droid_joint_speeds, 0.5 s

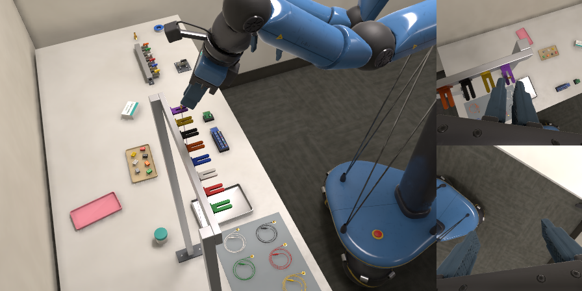R joints 8 15 100 1 -112 119, 519 -273 261, 4 1 -100, 80 -60 3, 94. L joints 21 81 47 17 -103 152, 782 414 681, 48 -13 -87, -26 -97 0, 15. Torso joints 782. Base. Camera 745 1030 1224, -1 -67 -75, -99 8 -6

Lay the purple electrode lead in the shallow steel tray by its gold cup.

[0.00, 0.00, 0.00, 0.00, 0.00, 0.00, 0.00, -0.03, 0.13, -0.34, -0.02, 0.21, -0.04, 0.85, 0.000, 0.000, 0.000, 0.000]
